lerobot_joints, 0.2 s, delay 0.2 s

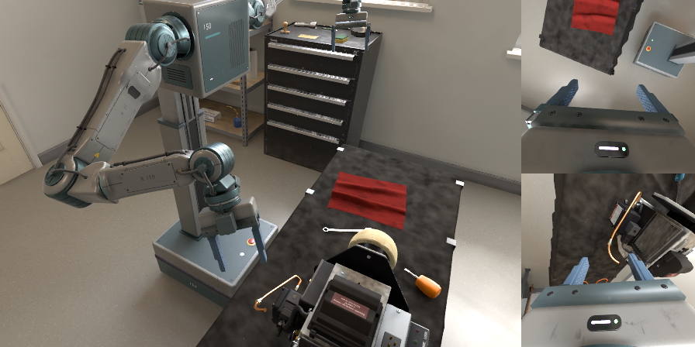R joints 7 57 114 41 -88 79, 537 -526 248, 44 -23 -87, 81 52 27, 74. L joints 6 104 125 -71 71 -41, 429 404 423, 19 -23 -96, -95 -29 -12, 110. Torso joints 778. Camera 775 -855 776, -41 69 -60, 86 51 0
{"right_j1.pos": 6.9, "right_j2.pos": 57.4, "right_j3.pos": 113.8, "right_j4.pos": 40.5, "right_j5.pos": -88.3, "right_j6.pos": 78.5, "right_grip.pos": 67, "left_j1.pos": 6.2, "left_j2.pos": 103.6, "left_j3.pos": 125.5, "left_j4.pos": -70.5, "left_j5.pos": 70.8, "left_j6.pos": -40.7, "left_grip.pos": 100, "t1.pos": 777.9}

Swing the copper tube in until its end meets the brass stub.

{"right_j1.pos": 5.1, "right_j2.pos": 50.7, "right_j3.pos": 112.8, "right_j4.pos": 28.2, "right_j5.pos": -84.2, "right_j6.pos": 87.2, "right_grip.pos": 67, "left_j1.pos": 6.2, "left_j2.pos": 103.6, "left_j3.pos": 125.5, "left_j4.pos": -70.5, "left_j5.pos": 70.7, "left_j6.pos": -40.7, "left_grip.pos": 100, "t1.pos": 778.0}
